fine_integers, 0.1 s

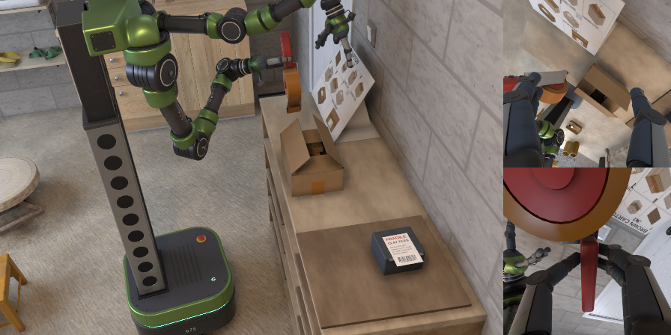R 593 10 343, 99 -11 0, 9 86 -51, 16, tips 0 -15 144, 12 19 147, -12 17 147. L 708 -157 416, 3 20 -98, 35 -92 -17, 126, tips 0 75 146, 12 -74 147, -12 -74 146. Base. Camera 37 -1640 1193, 18 77 -61, 96 -28 -8
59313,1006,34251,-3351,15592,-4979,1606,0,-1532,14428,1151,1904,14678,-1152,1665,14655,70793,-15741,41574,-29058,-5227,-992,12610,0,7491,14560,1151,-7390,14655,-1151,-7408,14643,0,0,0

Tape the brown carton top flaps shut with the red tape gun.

61098,-5079,38953,-2005,15807,-4593,140,0,355,13630,1152,-110,13940,-1151,-139,13947,70815,-15723,41575,-29053,-5228,-992,12588,0,7431,14612,1151,-7360,14612,-1152,-7416,14637,-1,-4,-1
